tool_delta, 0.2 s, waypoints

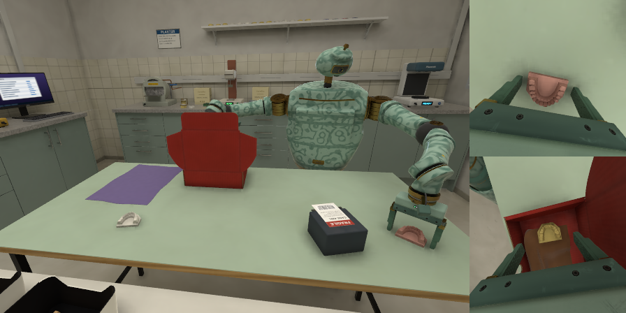R -34 360 989, 26 96 -5, -15 -1 -99, 97. L 523 475 559, 0 100 0, -65 0 76, 97. Base. Camera 487, -1 35 94, 100 2 0

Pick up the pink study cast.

R500501500500500500500 L500500500499501500493 B500500500
